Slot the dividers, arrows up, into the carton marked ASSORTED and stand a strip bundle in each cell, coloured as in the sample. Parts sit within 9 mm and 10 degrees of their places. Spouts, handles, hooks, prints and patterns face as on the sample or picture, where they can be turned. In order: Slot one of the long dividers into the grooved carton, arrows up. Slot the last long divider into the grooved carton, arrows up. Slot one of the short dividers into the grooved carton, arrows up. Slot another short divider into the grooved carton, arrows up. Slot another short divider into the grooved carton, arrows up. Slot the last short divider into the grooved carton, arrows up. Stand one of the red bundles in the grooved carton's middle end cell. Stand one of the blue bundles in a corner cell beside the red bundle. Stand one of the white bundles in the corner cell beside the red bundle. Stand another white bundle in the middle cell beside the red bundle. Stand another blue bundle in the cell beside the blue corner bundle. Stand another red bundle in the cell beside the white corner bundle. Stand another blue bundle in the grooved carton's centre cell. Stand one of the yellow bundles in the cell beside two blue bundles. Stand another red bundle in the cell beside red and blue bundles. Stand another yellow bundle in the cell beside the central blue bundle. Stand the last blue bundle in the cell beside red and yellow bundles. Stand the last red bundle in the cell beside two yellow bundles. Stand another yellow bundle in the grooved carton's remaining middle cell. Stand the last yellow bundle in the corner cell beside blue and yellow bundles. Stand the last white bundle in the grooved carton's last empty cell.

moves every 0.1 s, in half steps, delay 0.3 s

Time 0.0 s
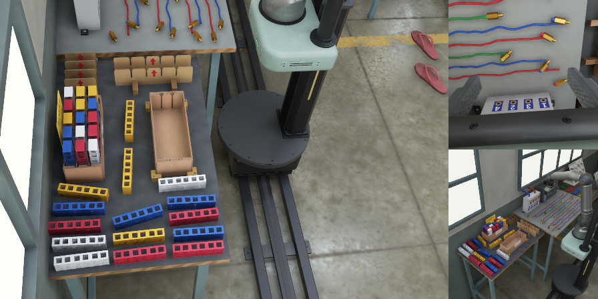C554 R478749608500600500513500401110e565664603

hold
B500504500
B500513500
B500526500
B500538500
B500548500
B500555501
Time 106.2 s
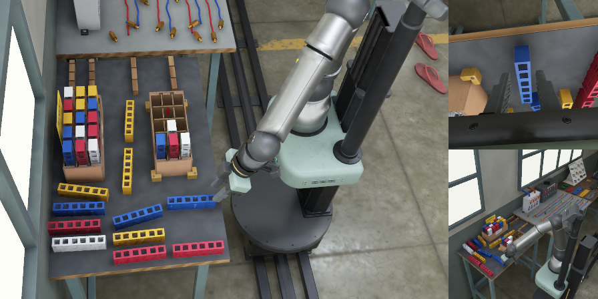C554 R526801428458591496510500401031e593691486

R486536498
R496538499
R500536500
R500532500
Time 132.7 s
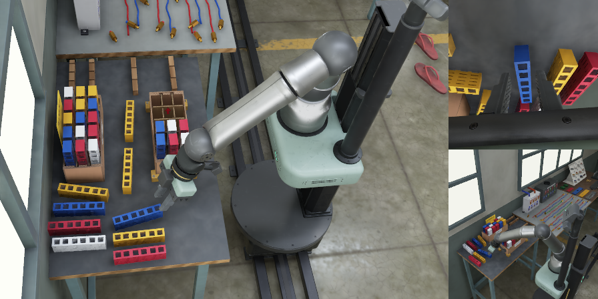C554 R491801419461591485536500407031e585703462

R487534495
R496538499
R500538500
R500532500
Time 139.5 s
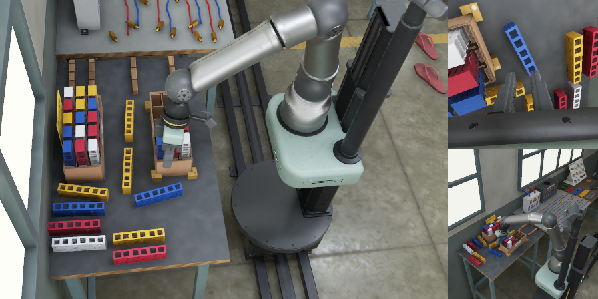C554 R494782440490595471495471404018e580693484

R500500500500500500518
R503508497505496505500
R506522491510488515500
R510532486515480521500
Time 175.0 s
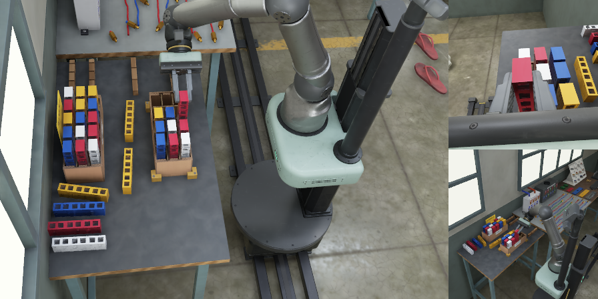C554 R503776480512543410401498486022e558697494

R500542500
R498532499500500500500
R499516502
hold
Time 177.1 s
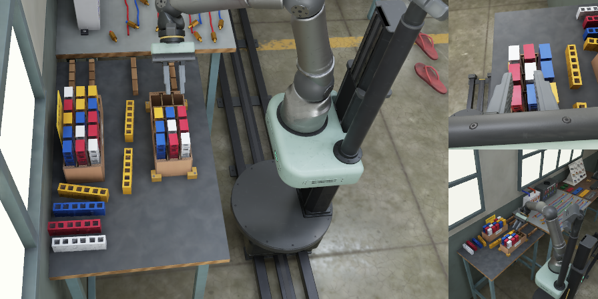C554 R496766480510568427401500487026e569692496

R469504498538502504500e501508465
R469504498536502503500e497510464
R469504500536502503500e494514461
R469504498536502503500e491518456
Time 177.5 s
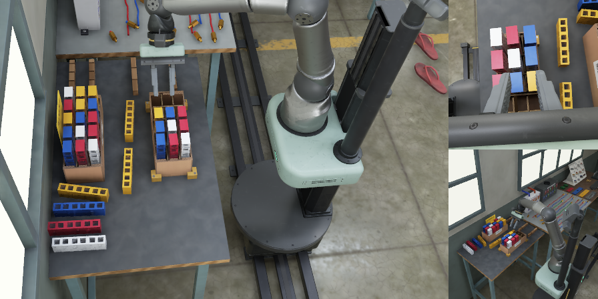C554 R489767480507586449401501489031e570693490

R469504500538502504500
R467510500538502504500
R469516500536502503500
R471526501534502503500
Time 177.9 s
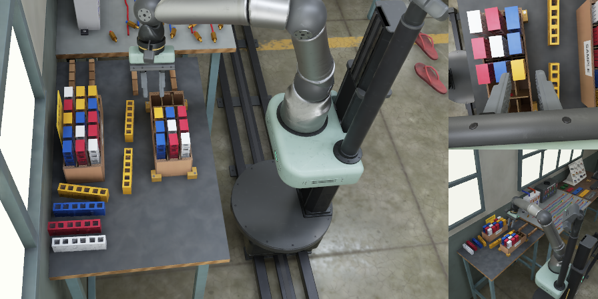C554 R482767480504597476400501491031e568697480

R471540501534502503500
R469556500536502503500
R469568498536502503500
R471580501536502503500
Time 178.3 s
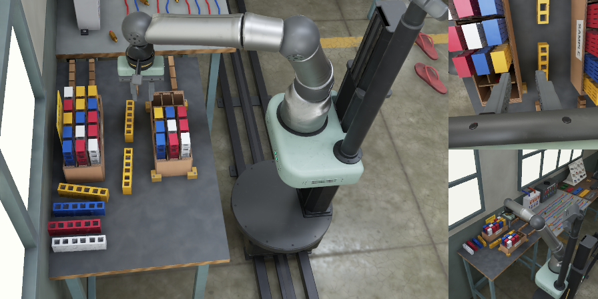C554 R475773480501600503400501493031e564705469

R471590501536502503500e471578428
R473586499530502504500e474578435
R480570499524502502500
R489544501516500502500
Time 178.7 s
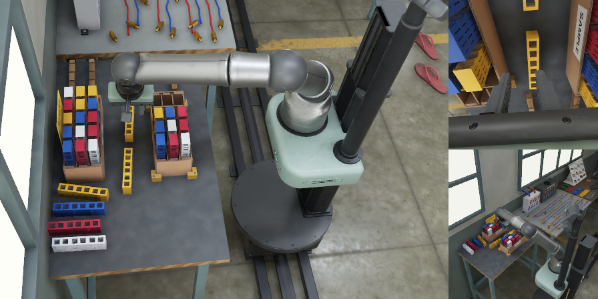C554 R468791480499595531400501495031e557719453

R496520501
hold
hold
hold
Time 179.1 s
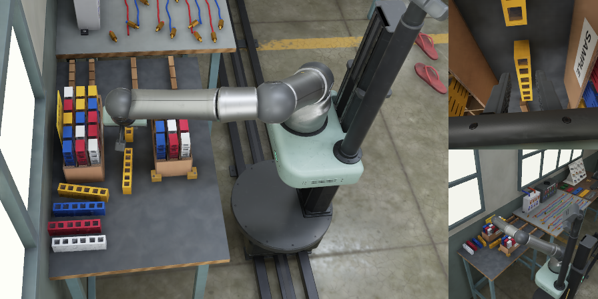C554 R465801480498591542400500495031e554729446

R500512508
R498526516
R499536512
R501538504
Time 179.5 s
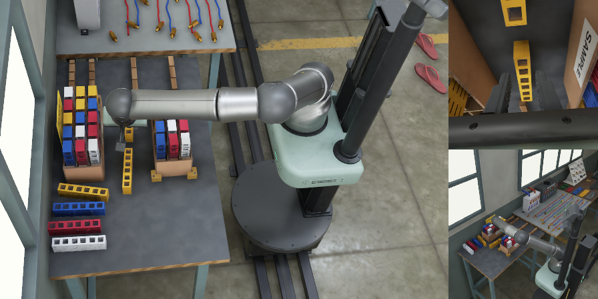C554 R465802481498591542400500495031e554729447

R500536500
R500532500
R500518500
hold
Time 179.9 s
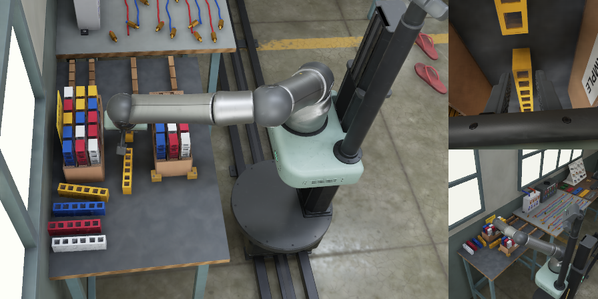C554 R465810482498591542400500495031e552732446

hold
R500500500500500500486
hold
hold
hold
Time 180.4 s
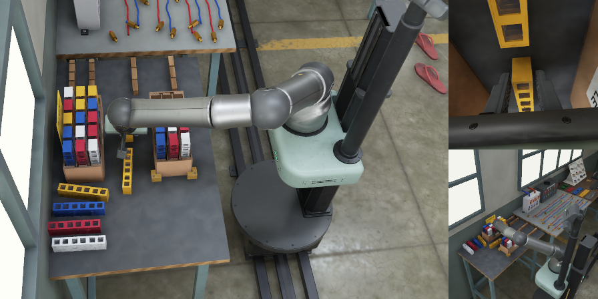C554 R465813482498591542400500495031e552733445

R500500500500500500492
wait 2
R502472501498500499500
R504442501494500498500
R512430503480500499500
R519434505469498498500
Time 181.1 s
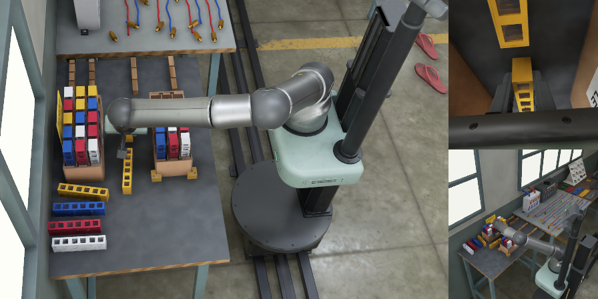C554 R465810482498591542400500495022e552732446

R523434508464498497500
R524438504464498495500e515438562
R521440506464498497500
R523440506464500497500
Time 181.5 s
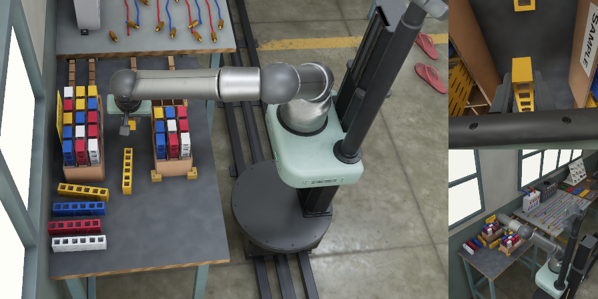C554 R469795483499597522400501494022e556716457

R523442506464500497500
R522446504464498497500
R521450506464498497500
R521456506464498497500
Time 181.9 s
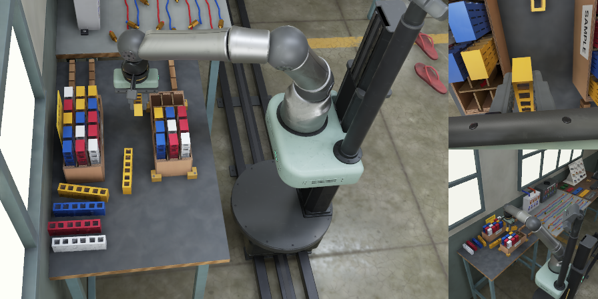C554 R474782484502600494400501493022e560705472

R523466506464498495500
R523472506464498495500
R523474506464498497500
R523472506464498497500
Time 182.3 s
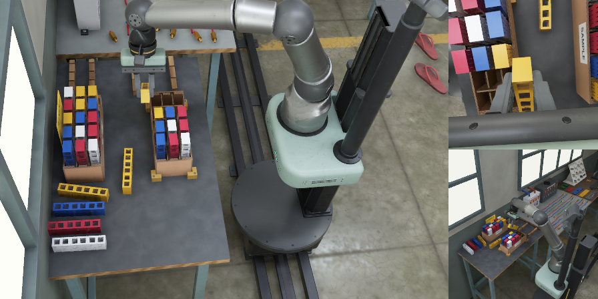C554 R479772486505594467400502491022e562698484

R523472506464498497500
R523472508464498497500e493496525
R523472508462498496500e491498520
R521472508462500496500e490500522
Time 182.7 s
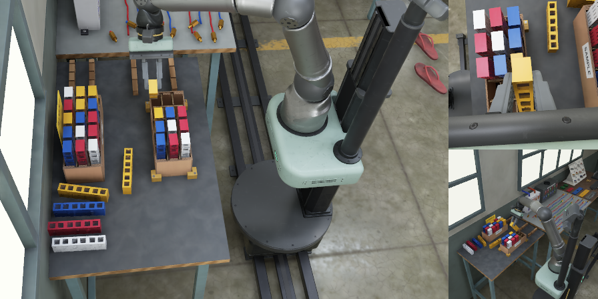C554 R484766487508581442401501489022e562695493

R523470508464498497500
R524470510464498497500
R522472510464498497500
R518474509468498496500
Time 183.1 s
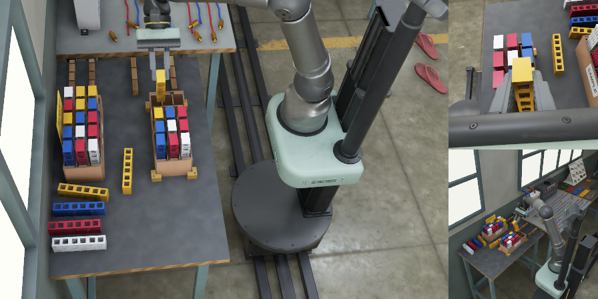C554 R489760489510561422401500488022e561695498

R511484505482498497500
hold
hold
R500500500500500500500
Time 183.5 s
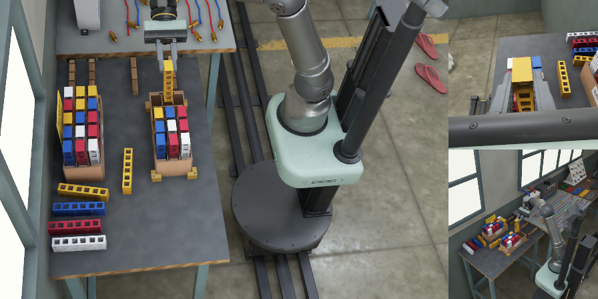C554 R493754491512543410401500487022e558696502

R500506500e502498509
R501530498e496500515
R500554500e483506510
R500566500e469514498
R500566500
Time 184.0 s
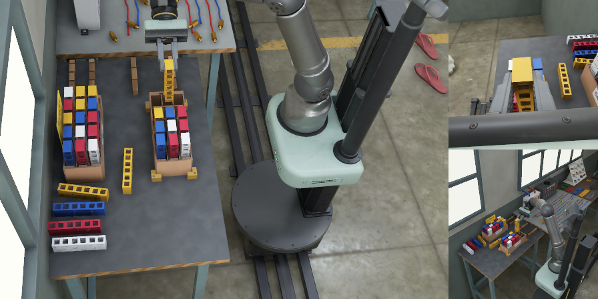C554 R493756491512542410401500486022e558695503

R502556501
R502544501
R500546500
R498554499
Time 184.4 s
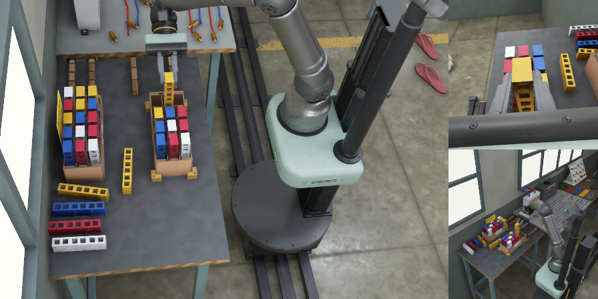C554 R493770490512542410401500486022e551699503

R500554500
R500550500
R499542502
R499532502
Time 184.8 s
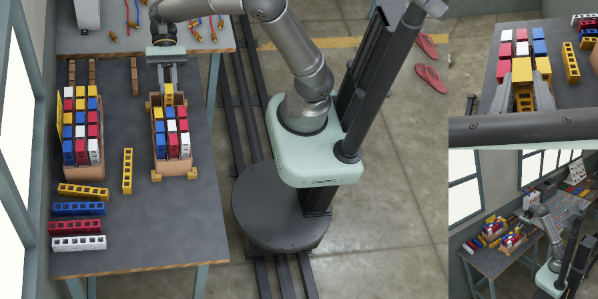C554 R493781490512542410401500486022e545703502

R500516500
hold
hold
R500502500500500500510
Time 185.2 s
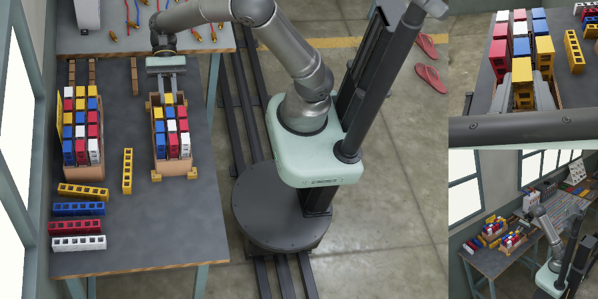C554 R493789491512542410401500486022e541706501

R500502500500500500504
R500486500e508496494
R501460502
R501432504
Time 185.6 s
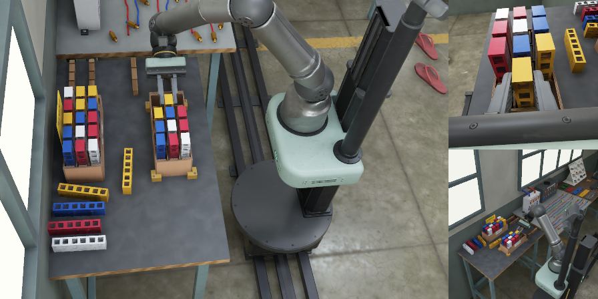C554 R493789491512542410401500486032e541706501

R499410504
R496410493503496503500
R490432477510490511500
R483458462514484518500
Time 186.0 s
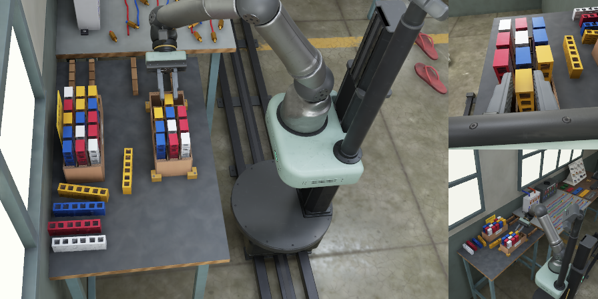C554 R493778491512542410401500486026e549700503

R481482456517480523500
R477496455519480524505
R477500455519480524500e507500473
R477500455519480524500
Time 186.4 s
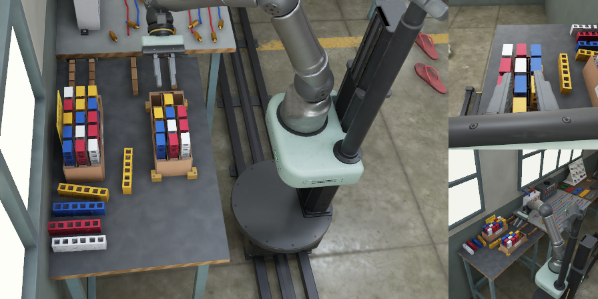C554 R490765485516551415403492477026e556697501

R477500455519480524500
R476502457519478524500
R476504457521478524500
R474508456520480526500
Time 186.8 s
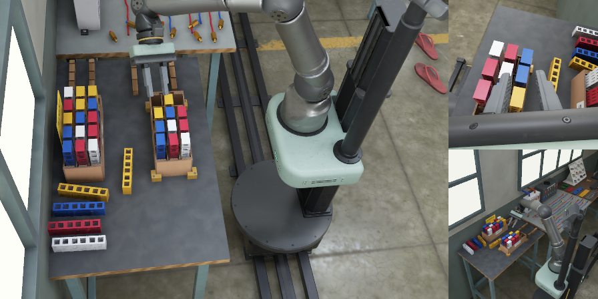C554 R485765475518566427411479460031e558697496

R477512455518480525500
R477520455519480524500
R474524456519480524500
R474526458519480524500
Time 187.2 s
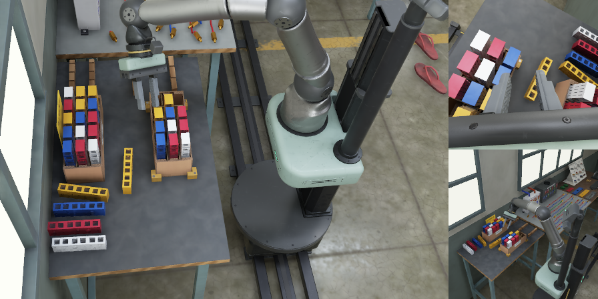C554 R480766465515579440424471442031e558698490

R474526456519480524500
R473526454519480524500
R472528456521480524500
R474526458521480524500e502518459
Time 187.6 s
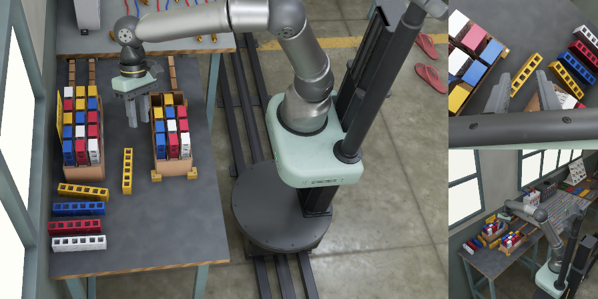C554 R474772456508589454440468427031e558700484

R474526456519480524500e503518457
R472526456519478524500
R472526457519478524500
R472528456518480525500
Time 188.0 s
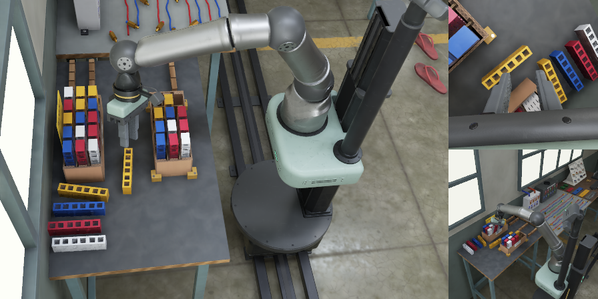C554 R468778446498595469459471414031e558704475

R473530454518480525500
R472532456519480524500
R472538457519480524500
R472542456519480524500
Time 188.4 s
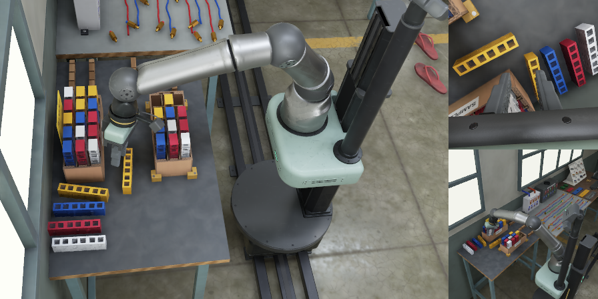C554 R462784436484597481479478405031e558709467

R472546456519480524500
R474550458517482521500
R478546465514484518500
R485534478509490513500
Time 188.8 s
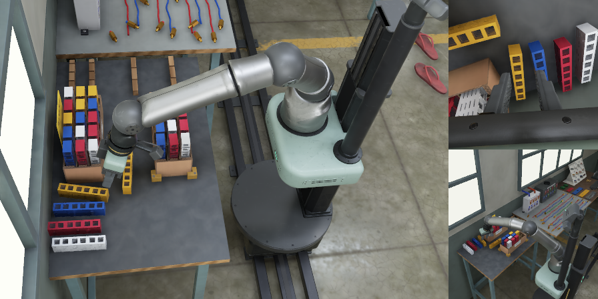C554 R456793426469595492497490401031e558716457

R494514490504496507500
hold
hold
hold
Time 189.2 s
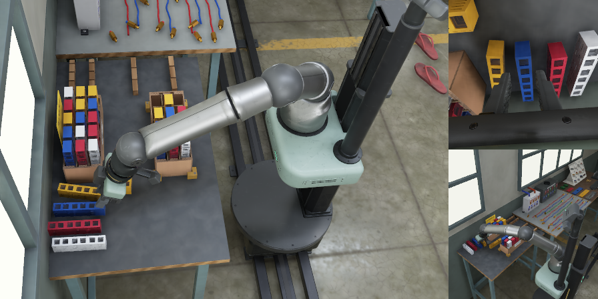C554 R452801419458591497508500400031e558721451

R492514500
R482528499
R485536500
R496538499
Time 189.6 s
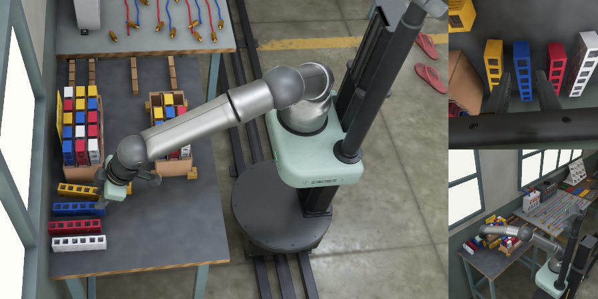C554 R452801419458591497508500400031e557722451

R500536500e495518488
R500532500
R500518500
R500506500
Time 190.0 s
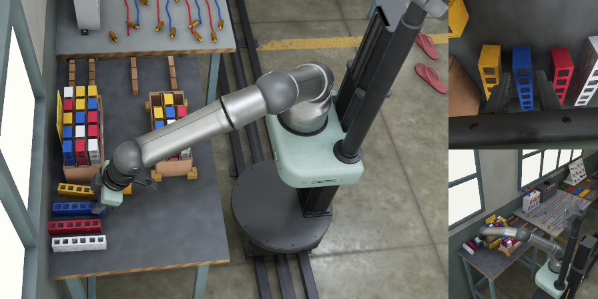C554 R449809419458591497508500400031e554726449

hold
R500500500500500500486
R500500500
hold
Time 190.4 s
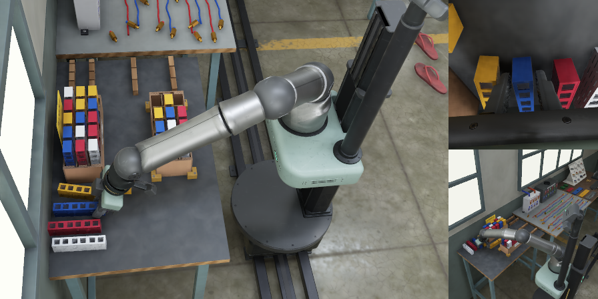C554 R449813419458591497508500400031e554727448

hold
hold
R500500500500500500492
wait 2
R500470500
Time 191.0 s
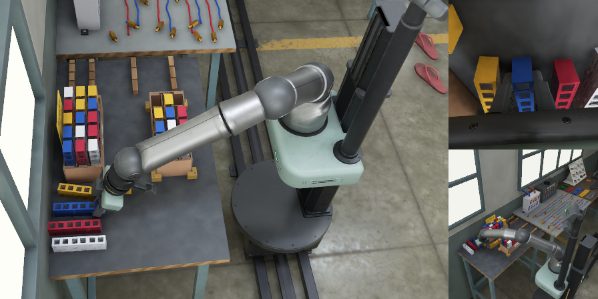C554 R449813419458591497508500400022e554727448

R501438502499502498500
R508414510495504495500
R515406522492508490500
R526408536486516482500
R532416544481520478500
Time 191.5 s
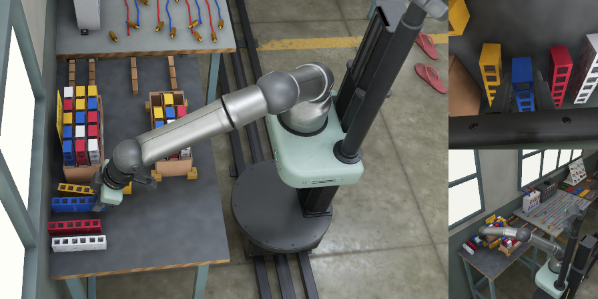C554 R450801420459591496506498400022e556722452

R536420545479520476500
R537420547482520475500e509462546
R535424546482520475500
R534430544479522476500
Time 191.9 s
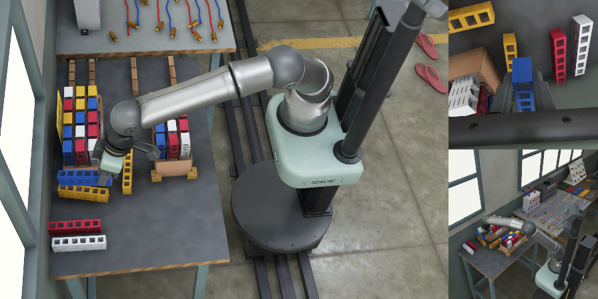C554 R457782429473595488491485401022e558711463

R534440544481520476500
R534454544481520476500
R534468544481520476500
R533474546479520476500
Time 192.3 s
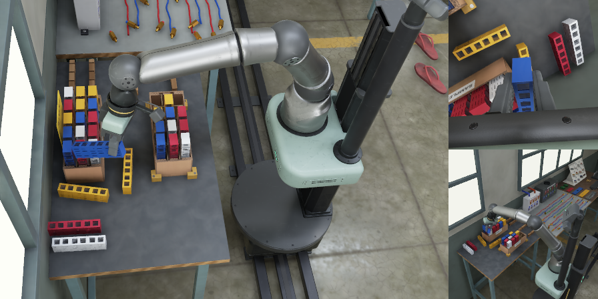C554 R465766439488597477472475407022e560704473

R534478544479520476500
R534480544481520476500
R534484544481520476500
R533484546481522476500
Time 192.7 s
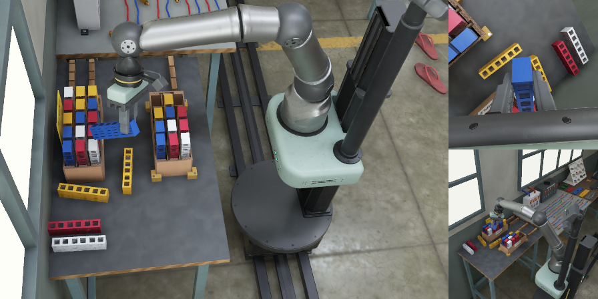C554 R472760449500593464453468418022e561699482

R533484546480522474500
R534484544479520476500
R531484545481520476500
R533482546481520476500
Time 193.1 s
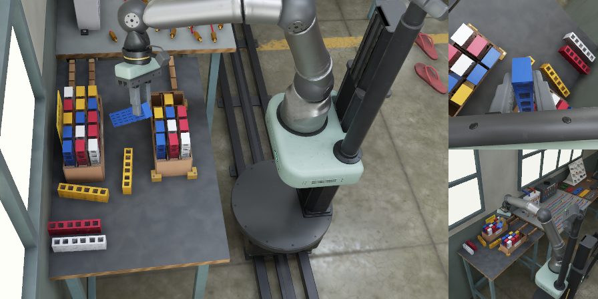C554 R480756459510586449434467432022e564696490

R531484545479520476500
R531484545479520476500e509492519
R530486543481520476500
R530488543481520476500
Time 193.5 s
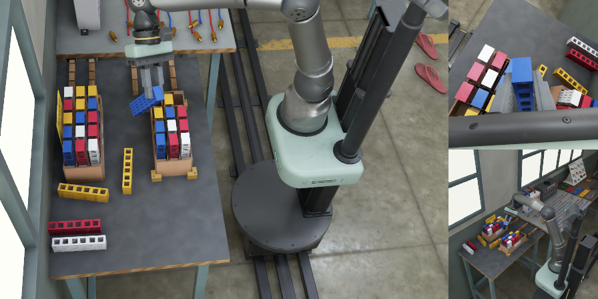C554 R487752469515574435419471449022e567693497

R531492547481520476500
R529500547481520476500
R530510545479520476500
R528518544479520476500
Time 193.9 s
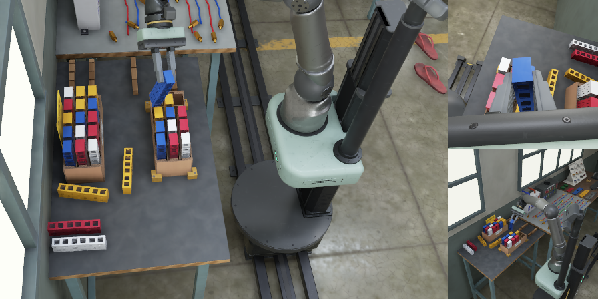C554 R494750479516561422408481466022e569691502

R525522540483518479500
R522522533486514482500
R513514520492508490500
hold
